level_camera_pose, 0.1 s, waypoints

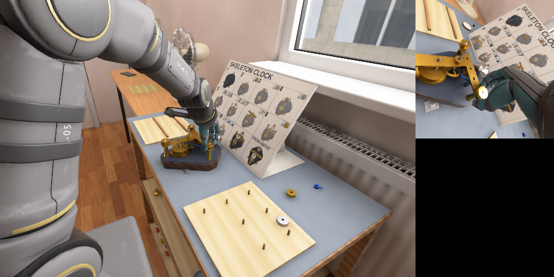R 7 340 558, 0 100 -2, 46 2 89, 30, tips 13 19 105, 20 62 106, 5 60 105. Base. Camera 428, 0 50 87, 100 -1 0
R502585389500600498546502589030t500500500i500500500m500500500 B500500500

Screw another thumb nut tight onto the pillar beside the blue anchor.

R502585390500600499487501599030i501497500m500499500 B500499500
